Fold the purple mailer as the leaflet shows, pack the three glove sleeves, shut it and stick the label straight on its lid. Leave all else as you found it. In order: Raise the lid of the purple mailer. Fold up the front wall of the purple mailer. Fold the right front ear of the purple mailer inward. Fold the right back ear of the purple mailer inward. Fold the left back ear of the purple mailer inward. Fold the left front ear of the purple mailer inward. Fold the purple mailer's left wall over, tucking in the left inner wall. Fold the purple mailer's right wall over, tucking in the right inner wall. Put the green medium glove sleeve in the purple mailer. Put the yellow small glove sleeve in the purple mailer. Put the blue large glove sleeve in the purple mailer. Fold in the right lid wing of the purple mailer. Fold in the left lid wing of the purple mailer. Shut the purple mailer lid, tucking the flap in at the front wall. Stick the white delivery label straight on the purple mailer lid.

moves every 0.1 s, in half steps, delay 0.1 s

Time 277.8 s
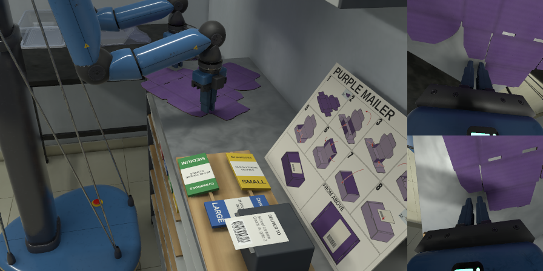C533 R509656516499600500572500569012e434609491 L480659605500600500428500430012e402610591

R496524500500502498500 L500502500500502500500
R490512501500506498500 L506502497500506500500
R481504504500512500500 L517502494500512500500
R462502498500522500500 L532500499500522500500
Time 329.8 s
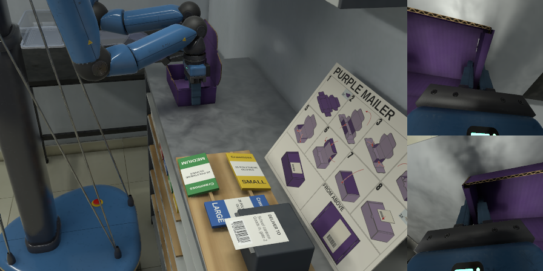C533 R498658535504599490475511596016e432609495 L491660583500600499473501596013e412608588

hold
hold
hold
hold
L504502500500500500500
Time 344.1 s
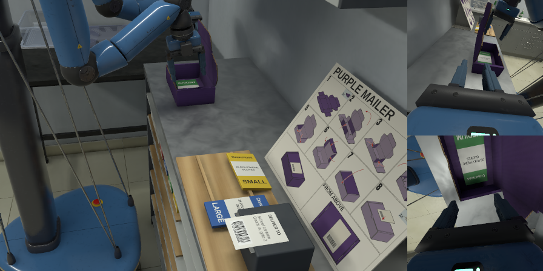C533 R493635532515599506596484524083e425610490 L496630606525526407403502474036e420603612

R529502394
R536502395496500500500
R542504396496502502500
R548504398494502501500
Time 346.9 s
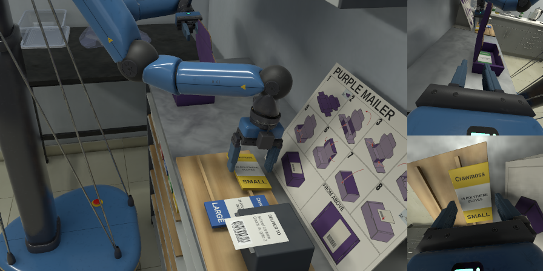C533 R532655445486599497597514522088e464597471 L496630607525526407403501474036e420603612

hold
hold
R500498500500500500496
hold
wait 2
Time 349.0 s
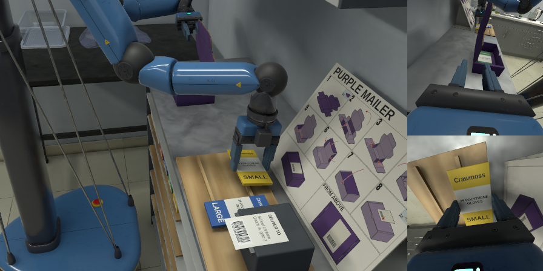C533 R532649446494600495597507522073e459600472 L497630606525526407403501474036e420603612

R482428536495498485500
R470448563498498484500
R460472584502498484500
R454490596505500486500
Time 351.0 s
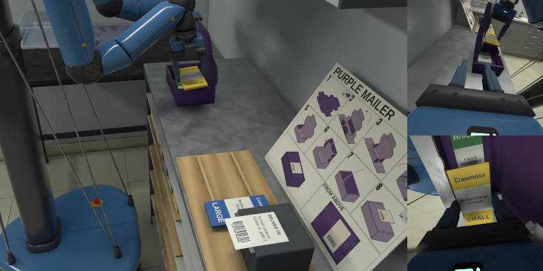C533 R494638542512599503596488524073e430609495 L496630607525526407403501474036e420603612

R486506579
R490506557502500502500
R495504530
R499500510
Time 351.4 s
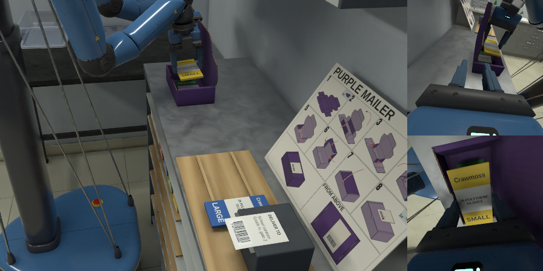C533 R491640557510599502596489524073e433608502 L496630607525526407403501474036e420603612

hold
hold
R506512501
R512528503
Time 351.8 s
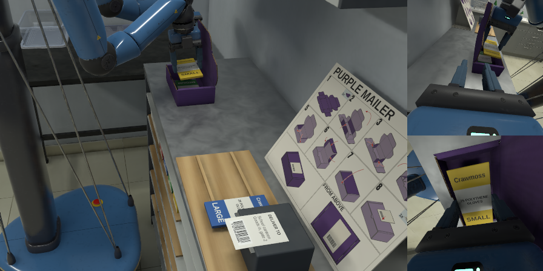C533 R491640558510599503596489524073e433608502 L496630606525526407403501474036e420603612

R510546503
R504556502
R500554500
R500544500
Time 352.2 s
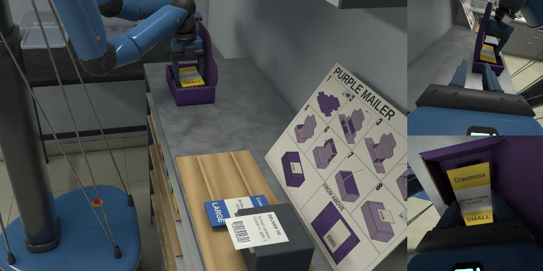C533 R493649558510599502597490524073e433608501 L496630607525526407403501474036e420603612

R500534500
R500524500500500500510
R498512500
hold
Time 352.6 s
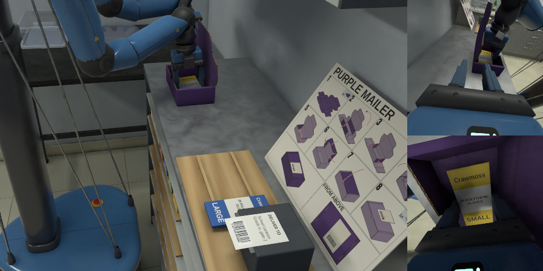C533 R493657559510599502597490524073e432608500 L496630606525526407403502474036e420603612

hold
hold
hold
R500498498
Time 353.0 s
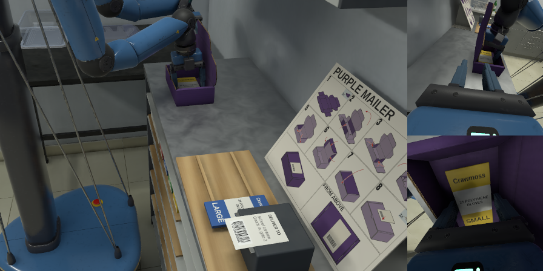C533 R493658559510599502597490524083e432608500 L497630607525526407403501474036e420603612

hold
hold
hold
R500480500
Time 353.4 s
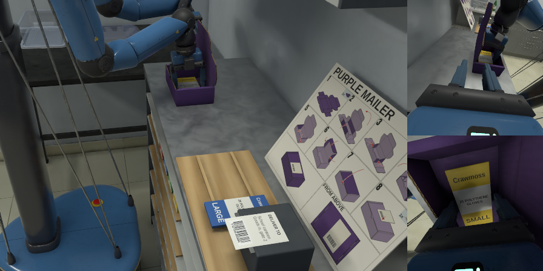C533 R493658558510599502597490524083e432608500 L496630607525526407403501474036e420603612

R500456500
R498434500
R495424491
R483426466502500496500
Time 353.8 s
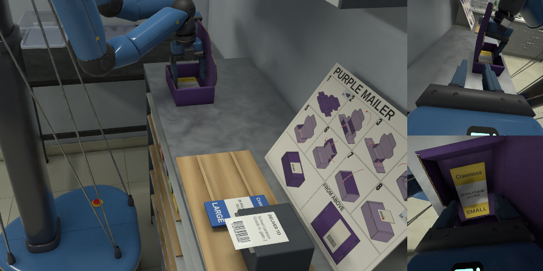C533 R493645558510599503596489524083e433608501 L496630607525526407403501474036e420603612

R476438439507500493500
R488464414505500492500
R508486398
R519498393
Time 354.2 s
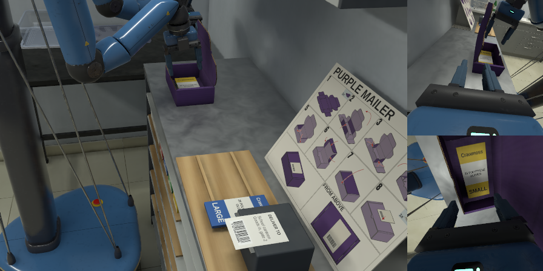C533 R490636544515599506596484524083e427610494 L496630607525526407403501474036e420603612

R522502396498500498500
R522502396496496498500
R520500395496492500505
R517500393494482499500
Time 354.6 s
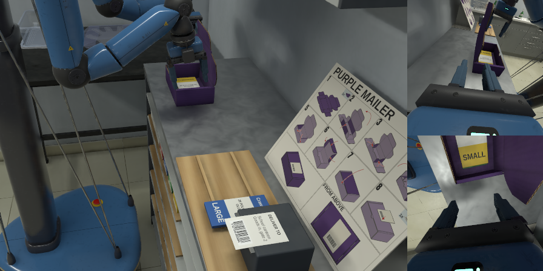C533 R495636518515599506595484527083e419611486 L496630607525526407403501474036e420603612

R517500393494472497500
R516500395492464497500
R515500393492460497500
R515500393492458495500
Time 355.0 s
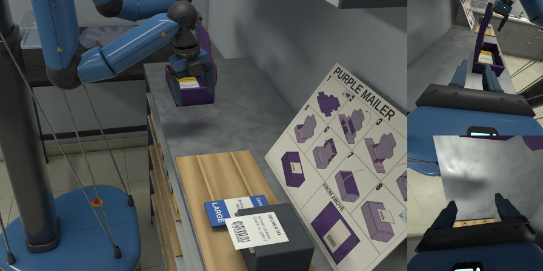C533 R499635495516599506585484551088e417611485 L496630607525526407403501474036e420603612

R515500393490458495500
R514500395488458495500
R515500393488460495500
R515500393486460497500
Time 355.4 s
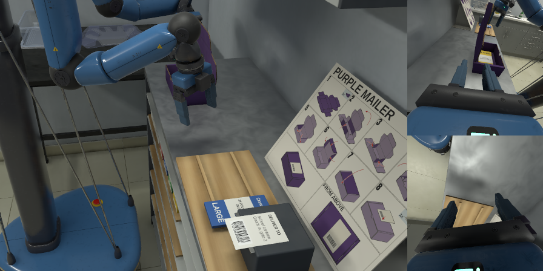C533 R502635472518598505564485575088e420611484 L496630607525526407403501474036e420603612

R515500393486458499500
R515500393486458501500
R515500391488458501500
R515500393488458503500
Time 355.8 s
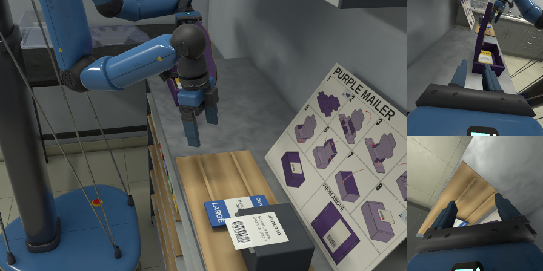C533 R505635449517598502537492593088e429610479 L496630607525526407403501474036e420603612

R515500393487458505500
R515500393489458507500
R513498393491458507500
R513498393493458509500
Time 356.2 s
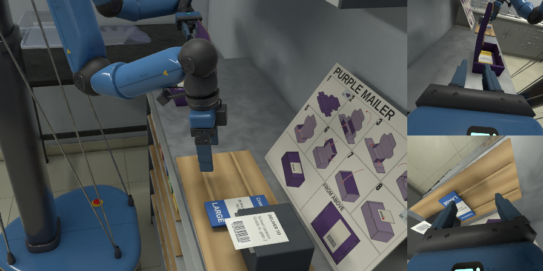C533 R508635426513599500506499600088e440606469 L496630607525526407403501474036e420603612

R514500399493460509500
R510500421497468508500
R507498444499478508500
R503498470499488506500
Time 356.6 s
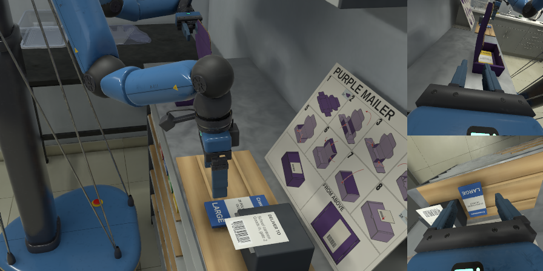C533 R511635408506600501481500598088e449600458 L496630606525526407403501474036e420603612

R501498490
hold
hold
R500516500
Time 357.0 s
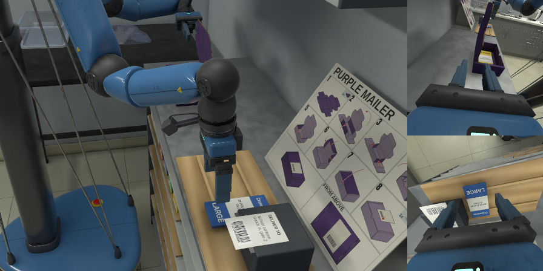C533 R511635407505600501480500598088e450600457 L496630607525526407403501474036e420603612

R500532498500498502500
R500544498499498506500
R500550500497498506500
R500550500498498504500
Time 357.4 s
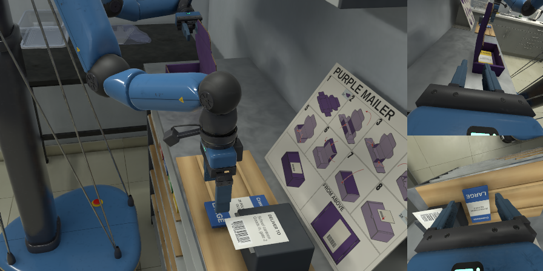C533 R511642407502600500479500598088e450600457 L496630607525526407403501474036e420603612

R500546500500498504500
R500540500
R500534500
R498530500
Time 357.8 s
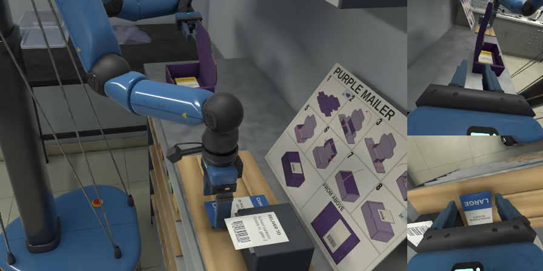C533 R511653407500600500477500597088e450600458 L496630607525526407403501474036e420603612

R498526500
R498516500
hold
hold
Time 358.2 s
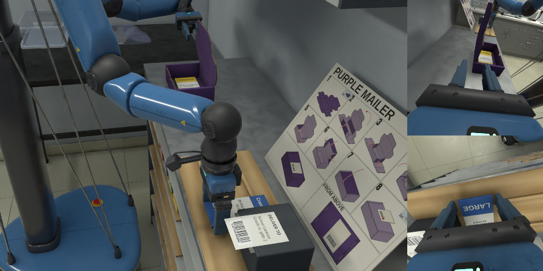C533 R511656407500600500477500597087e450600458 L496630607525526407403502474036e420603612

R500504500498500500494
hold
hold
R500506498498500500494
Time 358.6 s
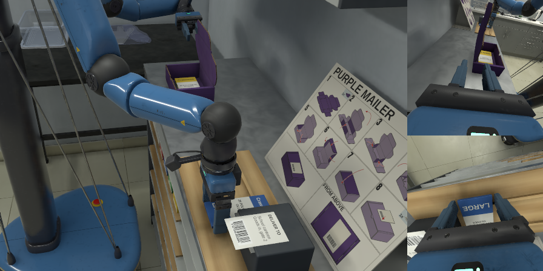C533 R511656407500600500477500597082e450601458 L496630607525526407403501474036e420603612

R500506498498500500494
R500506496498500500494
R500506496498500502494
hold
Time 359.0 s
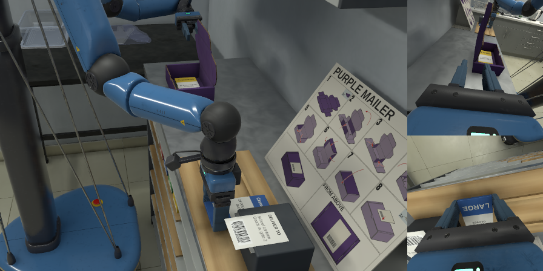C533 R511656407500600500477500597074e450601458 L496630607525526407403501474036e420603612

R500506498498500500494
hold
hold
R500484496
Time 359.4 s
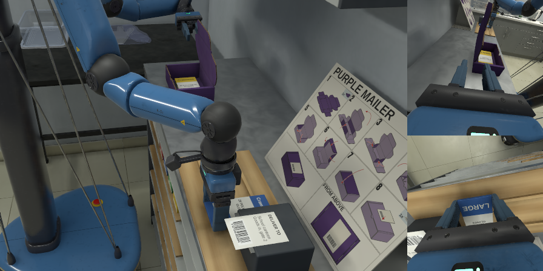C533 R511656407500600500477500597072e450600458 L496630607525526407403501474036e420603612

R500460498498502500500
R502432502
R499418512498504498504
R494426540497516494500
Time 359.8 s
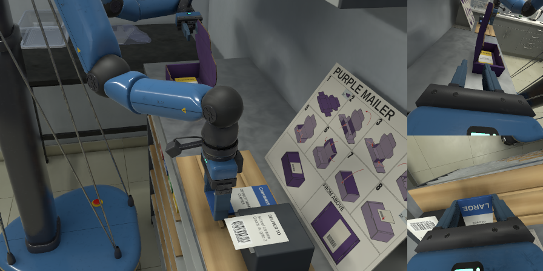C533 R511643408501600498479502598072e450601459 L497630606525526407403501474036e420603612

R489446569497528490500
R489468593499536486500
R488488605502542484500
R487498611505546486500
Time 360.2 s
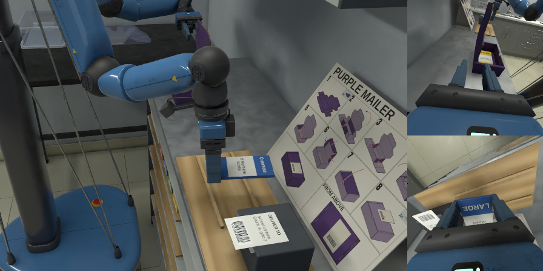C533 R509635426510599495505504600072e440606470 L496630607525526407403501474036e420603612

R487500611509546489500
R487500611511544491500
R487502611513544493500
R487502611515544495500
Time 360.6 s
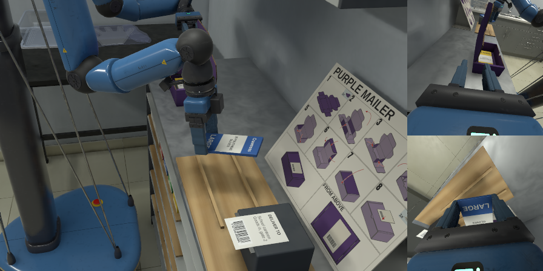C533 R506635450516599497539497592072e429610480 L496630607525526407403501474036e420603612

R487500611514544497500
R487500611514544497500
R487502611514544499500
R487502611514544501500
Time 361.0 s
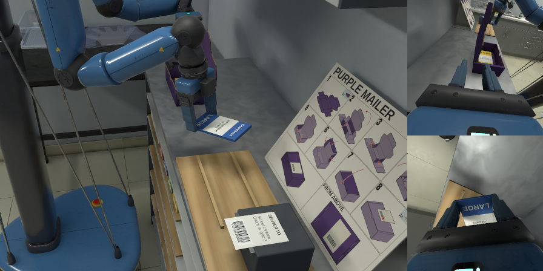C533 R503635471517599500563489577072e422610484 L496630607525526407403501474036e420603612

R487500611514544503500
R487500611514544503500
R487500611512542503500
R487502611510540501500
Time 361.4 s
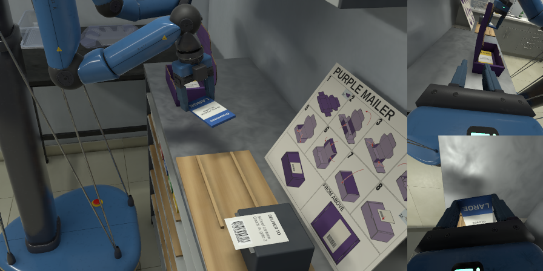C533 R500636498515599503587485547072e419611485 L496630607525526407403501474036e420603612

R485502609508538501500
R485502607508530503500
R486504603506520503500
R484506601504510504500
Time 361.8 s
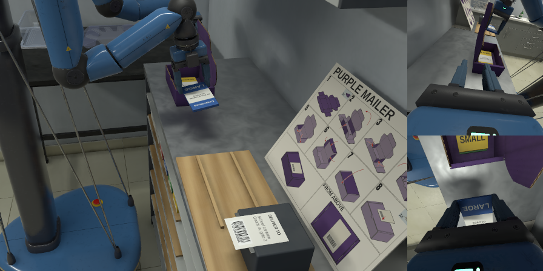C533 R496636521515599504595484526072e422610487 L496630607525526407403501474036e420603612

R482506599502504504500
R482506599
R482506599502500502500
R482506599500500504500
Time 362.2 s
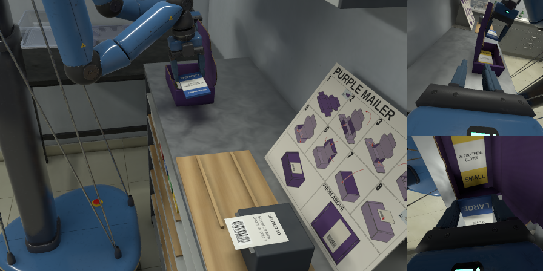C533 R493637540513599503596486524072e426610491 L496630607525526407403501474036e420603612

R482506599497500506500
R482506599
R483506595500500502500
R486504579
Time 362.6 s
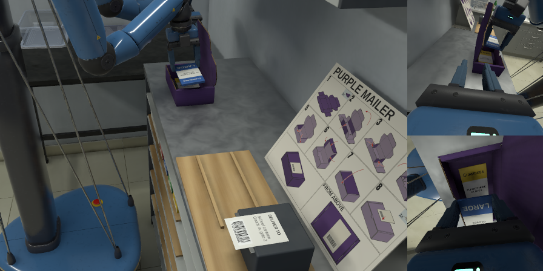C533 R489639564511599502597489524072e434607505 L496630607525526407403501474036e420603612

R488502557
R493502529
hold
hold
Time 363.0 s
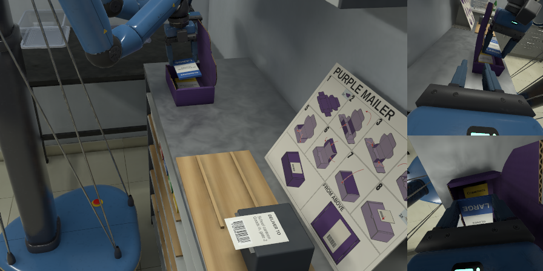C533 R487640571510599502597490524072e435606509 L496630607525526407403501474036e420603612

hold
R508518505
R515538508
R512554505
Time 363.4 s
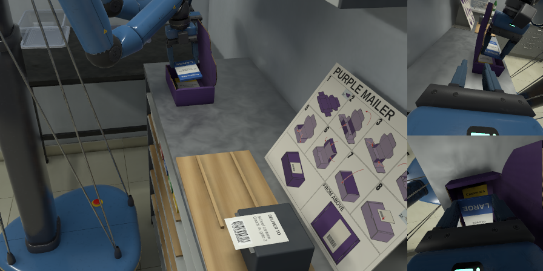C533 R489644572510599502597490524072e436605509 L496630607525526407403501474036e420603612

R504562500
R500552498
R500534498500500500511
R498516500
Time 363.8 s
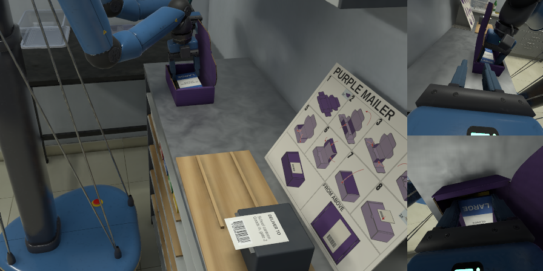C533 R489655572510599502597490524072e435606508 L496630607525526407403501474036e420603612

R498506500
hold
hold
hold
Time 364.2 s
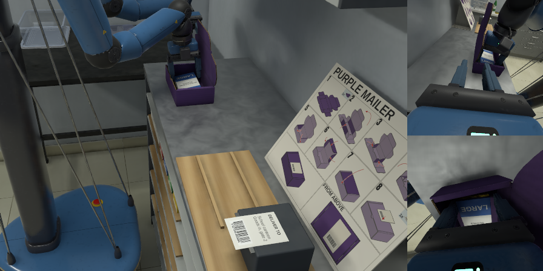C533 R489655572510600502597490524083e435606508 L496630607525526407403501474036e420603612

hold
hold
R500486498
R500462498
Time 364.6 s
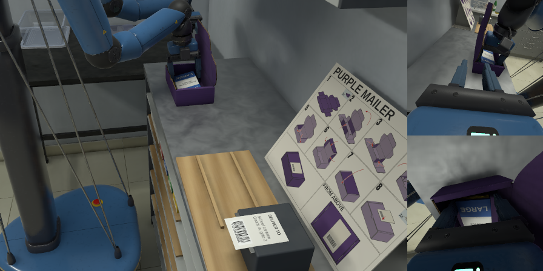C533 R489654572510600502597490524083e435606508 L496630607525526407403501474036e420603612

R495438493
R490424483502500500494
R482432458508500501500
R483450432518500506500
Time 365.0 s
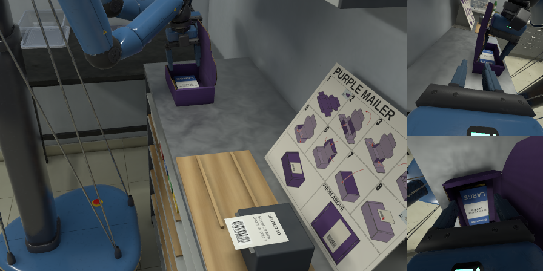C533 R487640568510599505597489524083e434607506 L496630607525526407403501474036e420603612

R497474413529498513500
R515492405536498518500
R523500406540498518494
R523500408542498518500
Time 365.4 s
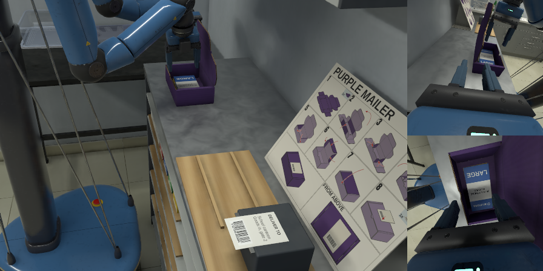C533 R489636548499595531597494523071e427610491 L496630606525526407403501474036e420603612

R521500406544498518494
R525498410545498516500
R534494423549500513494
R542492438555502509500
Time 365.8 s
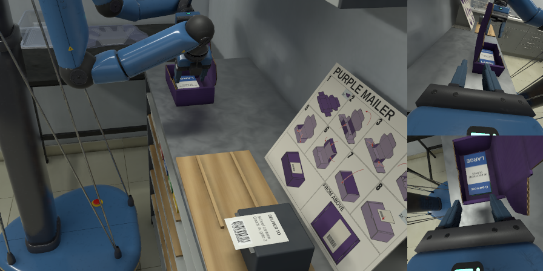C533 R495635529487577562597498523059e426610486 L496630607526526407403502474036e420603612

R551488453558502504495
R555484467558504500500
R564480478558508500500
R574480485554510499500
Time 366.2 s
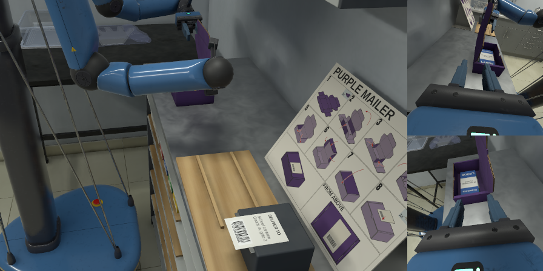C533 R506633521488547587598491518054e433609483 L496630607525526407403501474036e420603612

R586482504538514498500
R592484521520516500500
R576488526506512501500
R554492521500510500500
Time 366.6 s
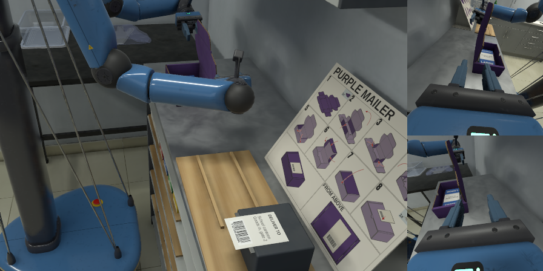C533 R524629523497523597599488506054e447606480 L496630606525526407403501474036e420603612

R527496515
hold
R498500500
hold
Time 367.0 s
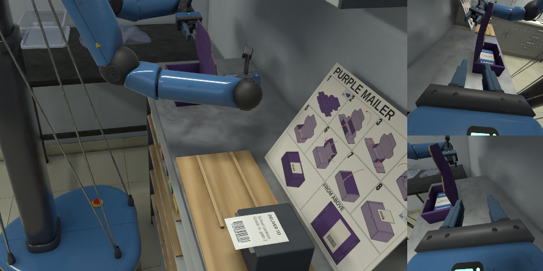C533 R530628525500524597599488503054e451604480 L496630607525526407403501474036e420603612

R498500504 L500500498
R494500522 L501500486500502496500
R490500539 L501500468503502490500
R487500549 L503500446503502486500
